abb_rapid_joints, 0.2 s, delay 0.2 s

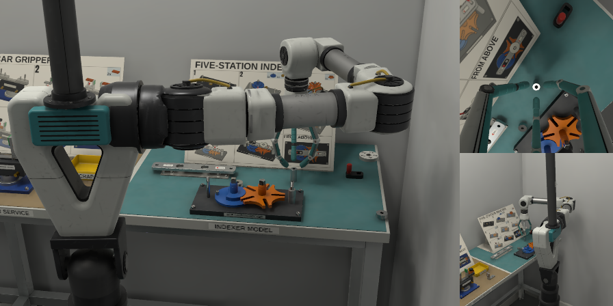R joints 82 86 -77 103 -91 91 21, 427 -455 59, 0 0 -100, -100 7 0, 34, tips 0 -23 200, 20 12 199, -20 11 199. Torso joints 314. Base. Camera -999 -286 766, 90 0 -43, -1 -100 -2
MoveAbsJ [82.0,86.3,-77.1,103.3,-90.8,91.4,20.7], vmax, fine, tool0;
g_MoveTo 33.8;
Set_thumb [0.0,-23.4,199.7];
Set_index [20.1,11.7,199.0];
Set_middle [-20.2,11.5,199.5];
Set_torso [313.9];
Set_base [0.0,0.0,0.0];

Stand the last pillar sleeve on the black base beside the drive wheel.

MoveAbsJ [79.5,86.3,-78.6,103.3,-91.9,87.6,20.8], vmax, fine, tool0;
g_MoveTo 27.0;
Set_thumb [0.0,-18.4,199.7];
Set_index [17.0,9.7,200.0];
Set_middle [-16.2,9.4,199.5];
Set_base [-0.3,-0.1,0.0];
